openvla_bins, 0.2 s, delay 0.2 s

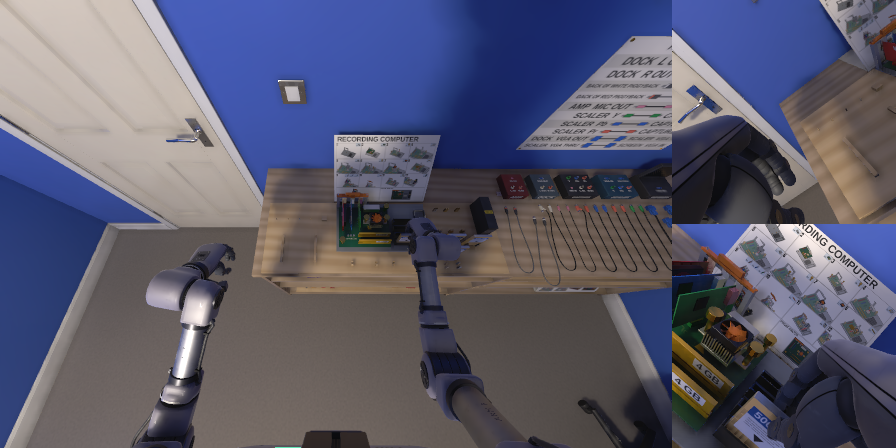R 287 44 872, -1 36 93, -10 -93 36, 2, tips 16 39 124, 21 57 125, 5 56 125, -12 43 56, -28 40 51. L -330 122 691, 0 41 91, 3 91 -41, 21, tips 15 -29 125, 22 -65 125, 5 -64 125, -11 -40 66, -27 -37 59. Base. Head 0 66. Camera 927, 0 -41 -91

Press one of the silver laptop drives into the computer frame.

129 123 123 129 128 128 0 128 128 128 128 128 128 128 128 128 128 128 128 128 128 128 128 128 128 128 128 128 55 128 128 128 128 128 128 128 128 128 128 128 128 128 128 128 128 128 128 128 128
